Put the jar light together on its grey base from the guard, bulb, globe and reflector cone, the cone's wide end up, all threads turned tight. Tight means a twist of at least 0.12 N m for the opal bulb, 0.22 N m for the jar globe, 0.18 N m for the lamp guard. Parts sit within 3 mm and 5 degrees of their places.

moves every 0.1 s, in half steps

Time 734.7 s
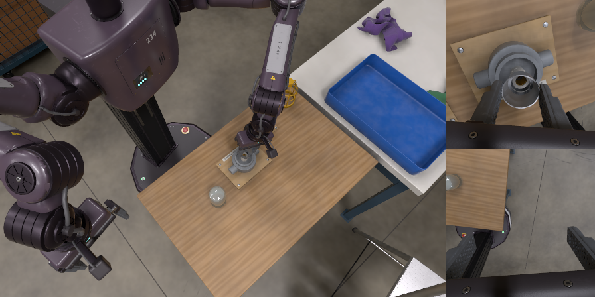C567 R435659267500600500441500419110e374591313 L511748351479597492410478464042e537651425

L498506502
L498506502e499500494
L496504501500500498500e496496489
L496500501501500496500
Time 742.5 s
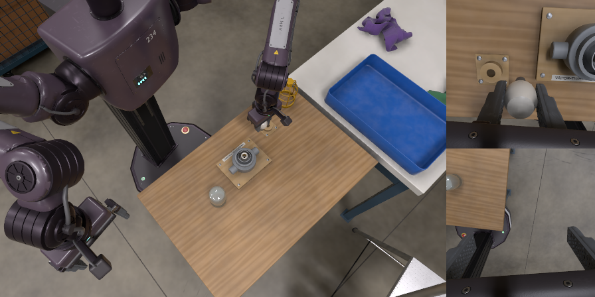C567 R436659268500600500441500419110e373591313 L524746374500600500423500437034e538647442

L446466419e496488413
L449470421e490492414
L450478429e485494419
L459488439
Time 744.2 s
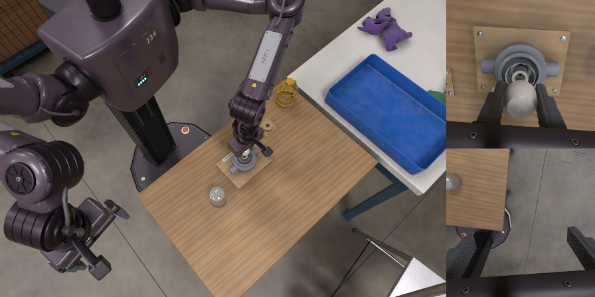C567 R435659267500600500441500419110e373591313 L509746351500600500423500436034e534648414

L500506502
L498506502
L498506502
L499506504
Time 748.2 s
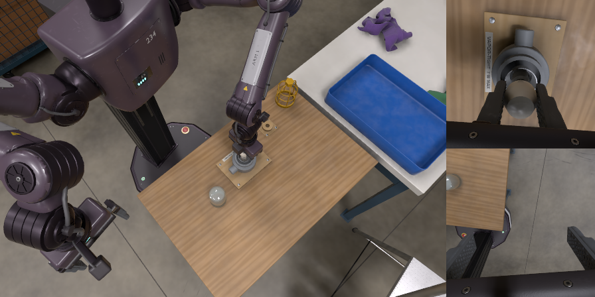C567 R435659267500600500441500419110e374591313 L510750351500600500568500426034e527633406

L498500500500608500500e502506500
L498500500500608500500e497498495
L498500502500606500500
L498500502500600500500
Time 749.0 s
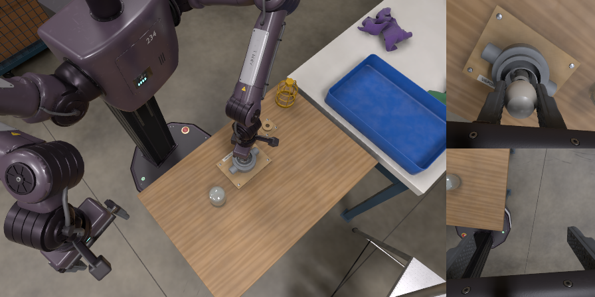C567 R436659267500600500441500419110e374591313 L510750351500600500465500406034e525629404

L498500502500500500510
hold
hold
hold
hold
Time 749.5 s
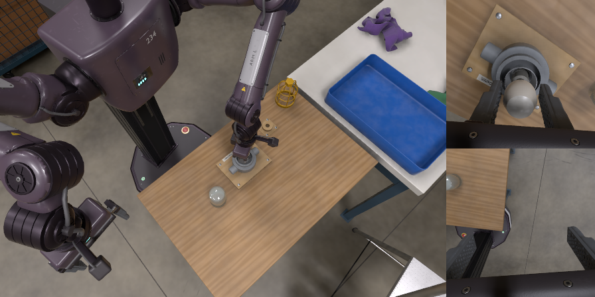C567 R435659267500600500441500419110e373591313 L509751351500600500465500406044e525629404

hold
L500498502500496500500
L500498502500478500500
L500500502500452500500
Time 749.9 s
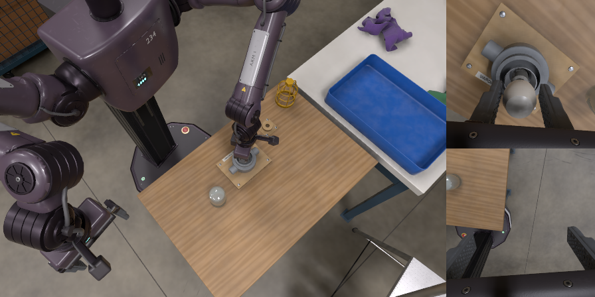C567 R435659267500600500441500419110e373591313 L509750350500600500477500403044e525630404

L501500504500424500500
L501500504500404500500
L501498504500394500500
L499498504500392500500
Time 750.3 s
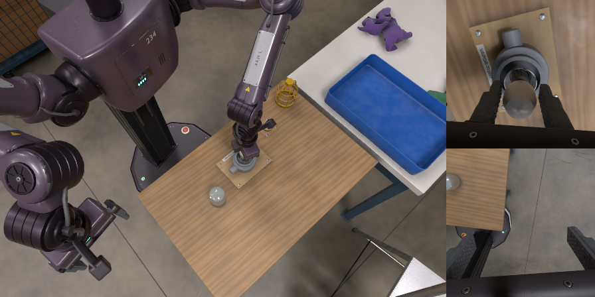C567 R435659267500600500441500419110e373591313 L510750351499600500549501413044e529636407

L498500502500392498500
L498500502500392498500
L498498502500394500500
L500498502500394500500e508526509
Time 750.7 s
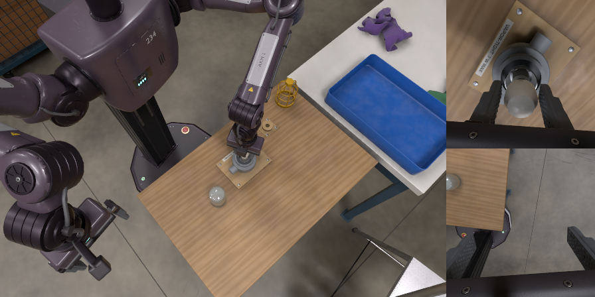C567 R435659267500600500441500419110e373591313 L509750351500600500594500467044e532643411

L500500502500392500500
L499500504500392500500
L499500504500392498500
L500500502500394498500e503522504
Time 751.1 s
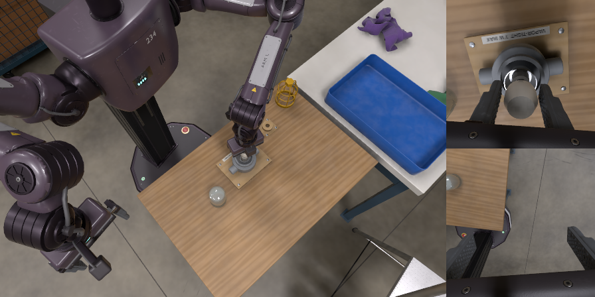C567 R435659267500600500441500419110e373591313 L510751351500600500583500556044e533650413

L500498502500394500500
L498498502498392500500
L498500502500392500500
Re507502496 L499500504500392500500e499504496
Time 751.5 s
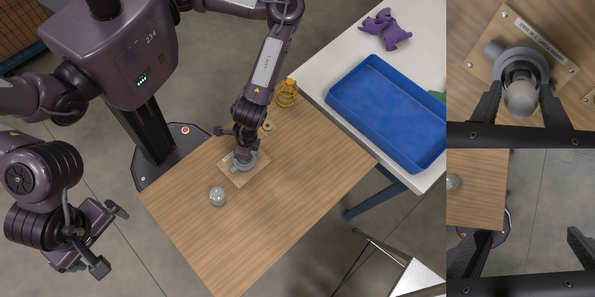C567 R435659267500600500441500419110e373591313 L510751351500600500515500599044e534655415

L500500502500392500500
L500498502500392500500e500498498
L499498504500392500500e499498496
L498498502500394500500e500502498
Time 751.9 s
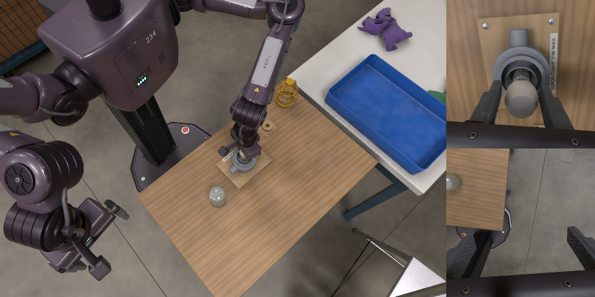C567 R435659267500600500441500419110e373591312 L510750351500600500438500578044e534654415

L498500502500394500500e499500496
L500498502500392500500e499502496
L498498502500392500500e499498496
L499500504500392500500e500502498
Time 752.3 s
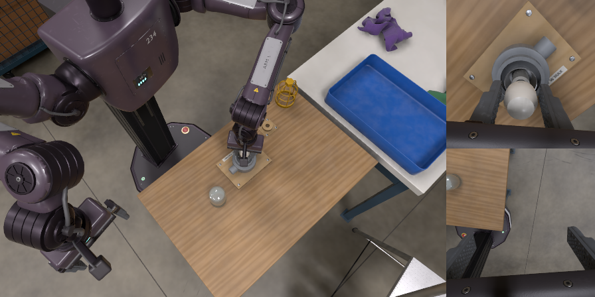C567 R435659267500600500441500419110e373591313 L510751351500600500400500507044e534654415

L498498502500392500500e500502498
L501498504500400500500e500498498
L501500504500438500500
hold
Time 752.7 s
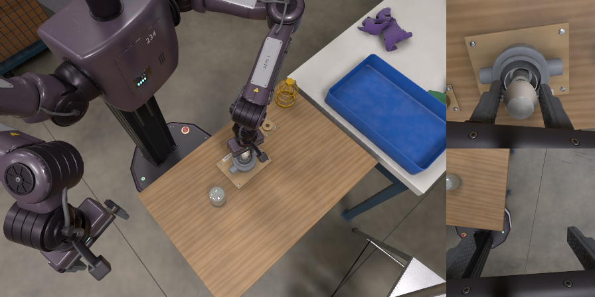C567 R435659267500600500441500419110e373591313 L510751351500600500413500451044e534655415

hold
hold
L498498502500500500485
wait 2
L500498502
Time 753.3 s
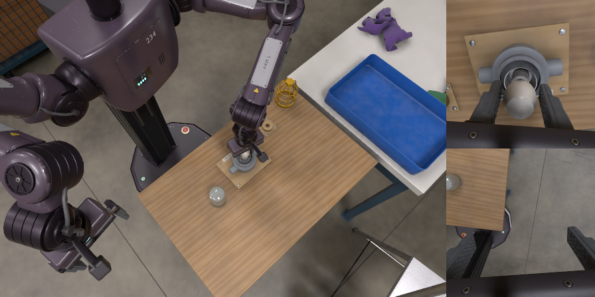C567 R435659267500600500441500419110e373591313 L509751351500600500413500451041e534655414

hold
hold
hold
hold
L498498502498512500500
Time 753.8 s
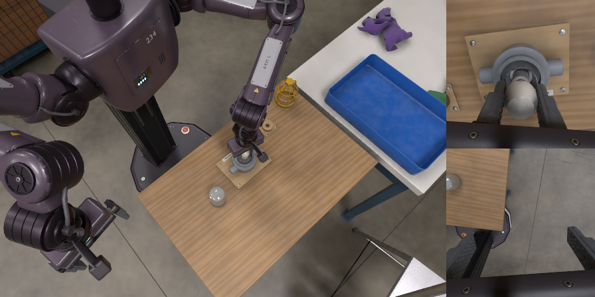C567 R435659267500600500441500419110e373591313 L510751351500600500413500452034e534655414

L498498502498536500500
L498500502500562500500e498484492
L498500502500584500500
L498500502500596500500
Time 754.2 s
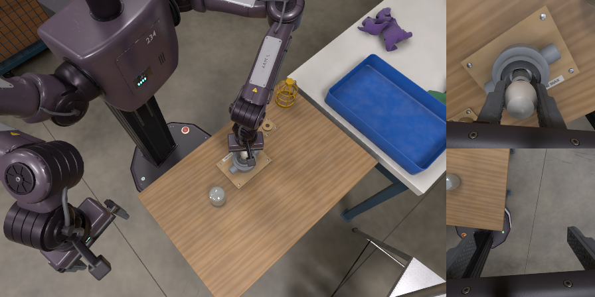C567 R435659267500600500441500419110e373591313 L510751351500600500400500502034e534652414

L498500502500600500500e496474491
L500500502500600500500
L500500502500600500500
L500500502500600500500e491474486
